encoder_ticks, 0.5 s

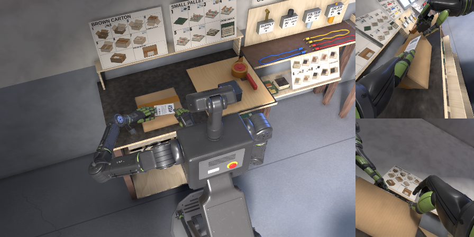R joints 5 12 -57 107 -101 -44 100, 434 54 128, 93 26 -26, 25 6 97, 10, tips 15 29 124, 15 64 125, 6 44 75, -10 40 66, -21 39 59. L joints 34 63 -42 100 105 -48 -51, 466 237 68, 14 -23 -96, -43 86 -27, 30, tips 56 -104 74, 26 -143 97, 5 -154 102, -18 -145 98, -40 -124 85. Torso joints 361. Base. Camera -690 320 1481, 62 -15 -77, -31 -95 -6
2105,2180,1397,3265,895,1550,3184,10,15,29,124,15,64,125,6,44,75,-10,40,66,-21,39,59,2438,2767,1566,3191,3237,1496,1472,30,56,-104,74,26,-143,97,5,-154,102,-18,-145,98,-40,-124,85,361,0,0,2048

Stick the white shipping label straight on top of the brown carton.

2140,2154,1398,3202,890,1549,3214,9,15,30,124,15,65,125,6,44,74,-10,41,66,-21,39,59,2449,2764,1553,3185,3214,1488,1499,14,55,-104,74,26,-142,99,-2,-140,114,-18,-145,97,-40,-123,85,361,0,0,2048
